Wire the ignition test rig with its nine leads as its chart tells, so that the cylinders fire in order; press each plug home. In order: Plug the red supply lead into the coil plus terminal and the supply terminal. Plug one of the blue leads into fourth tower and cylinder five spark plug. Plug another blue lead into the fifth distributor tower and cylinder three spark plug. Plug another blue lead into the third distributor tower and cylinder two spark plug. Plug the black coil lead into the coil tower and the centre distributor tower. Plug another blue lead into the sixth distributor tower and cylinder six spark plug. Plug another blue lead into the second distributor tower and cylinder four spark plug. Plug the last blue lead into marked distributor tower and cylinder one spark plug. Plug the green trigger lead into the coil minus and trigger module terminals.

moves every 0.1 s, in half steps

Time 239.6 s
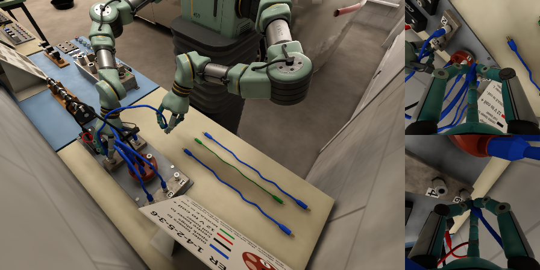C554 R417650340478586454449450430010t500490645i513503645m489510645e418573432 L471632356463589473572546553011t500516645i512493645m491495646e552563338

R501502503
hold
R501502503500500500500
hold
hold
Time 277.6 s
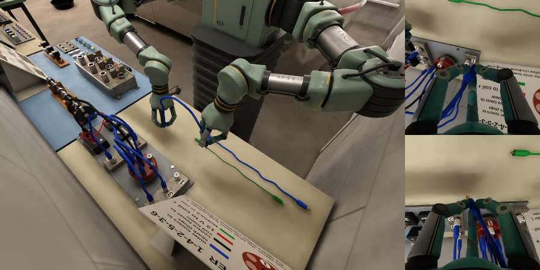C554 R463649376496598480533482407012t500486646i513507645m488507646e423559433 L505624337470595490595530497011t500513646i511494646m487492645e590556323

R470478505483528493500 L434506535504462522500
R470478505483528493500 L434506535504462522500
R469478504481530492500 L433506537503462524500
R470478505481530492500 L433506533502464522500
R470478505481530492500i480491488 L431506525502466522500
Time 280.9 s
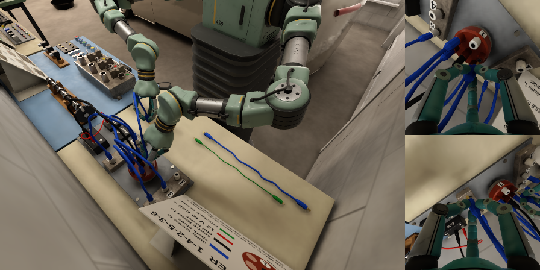C554 R449640376492589455485454412012t500487646i513507645m488507646e412563454 L458640329458588479578547541011t500513645i511494646m487492645e552573328

L503506504
L503510504
L502510501
L502512501
L502512501
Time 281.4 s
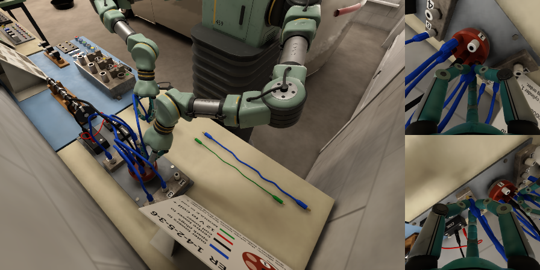C554 R449640376492589455485454412012t500487646i513507645m488507646e412563454 L458643329459589480578545543011t500513645i511494646m487492645e550573329

hold
L504504502
Lt500485491i475510483m524511484
Lt500482490i472512480m527512482
Lt500480488i470513477m529514479
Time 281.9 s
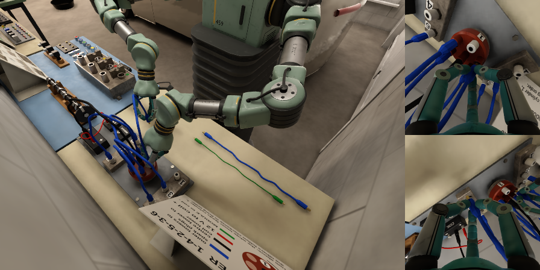C554 R449640376492589455485454412012t500487646i513507645m488507646e412563454 L458643329459589480578545543011t500512645i510493646m487492645e550573329

hold
L504502502
L504508502i469514476m530515478
L504514502
L504518502
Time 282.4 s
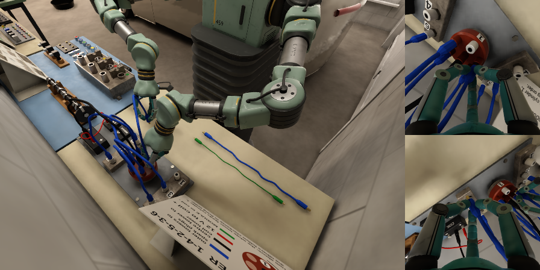C554 R449640376492589455485454412012t500487646i513507645m488507646e412563454 L459644329459589480578545543010t500512645i510493646m487492645e550574329

L504520502
L504520502
L504524502
L504528502
Rt499516491i480492489m523490486 L504532502
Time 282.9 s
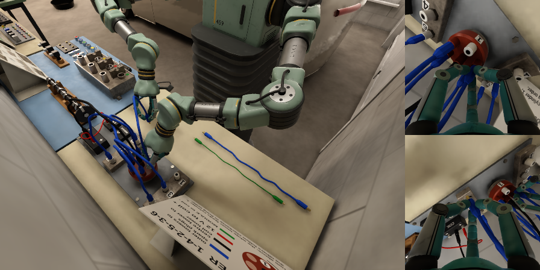C554 R449639376492589455485454412012t500487646i513507645m488507646e412563454 L458646329459589479578546543010t500511644i510492646m487491645e550576329

hold
L504524502t500481488i472518477m528518479
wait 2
L504514502
L504506502
L504498502
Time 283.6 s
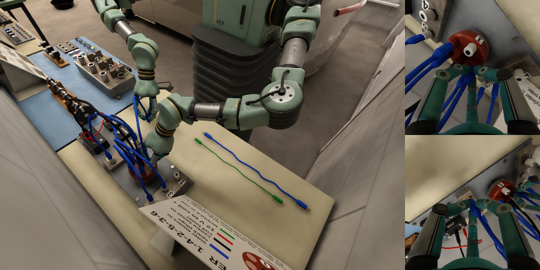C554 R449640376492589455485454412012t500487646i513508646m488507646e413563454 L458646329459589479578546543010t500511644i510493646m487491645e550576329

L504490502
L504490502
hold
L504496502t500484491i477513484m522512486
L504502502t500489494i484509490m516508491
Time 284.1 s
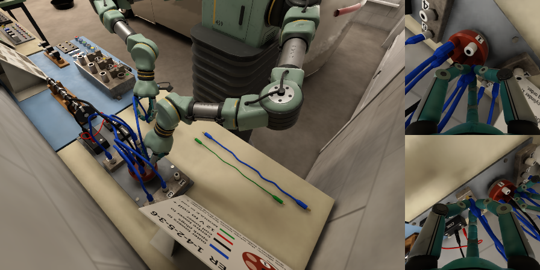C554 R449640376492589455485454412012t500487646i513508646m488507646e412562454 L458646329460589480578545543010t500512645i511494646m487492645e550575329

Lt500496498i494503497m506503497
Lt500501500i501500500m499500500
L504502502t500502500i501500500m499500500
Lt500503500i502499500m498499500
hold
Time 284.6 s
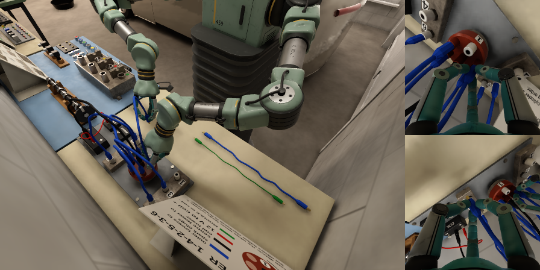C554 R449640376492589455485454412012t500487646i513508646m488507646e412562454 L458646329459589480578545543016t500514645i513492646m485491646e550576329

Ri479492488 Lt500502500m498500500
Lm499500500
L503494504m501501500
L509480505
R496496500498502499500 L514464507
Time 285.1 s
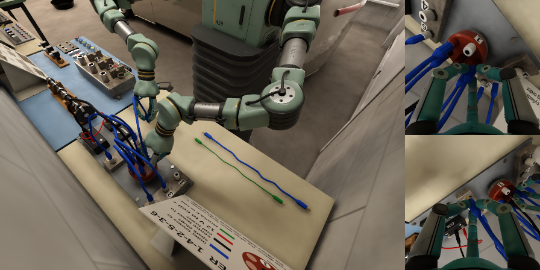C554 R449640376492589455485454412012t500487646i513508646m488507646e412562454 L459645329460589480578545544018t500516645i514492646m484491646e550575329

R468492492496508500500 L527448514i501500500
R435490482490514502500 L537442519i501500499
R412486474487518502500 L556442531i501499499
R408488470486518502500 L570446543t500502501i502499500m499499500
R414490466486516502500 L581454552501504498500t500503501
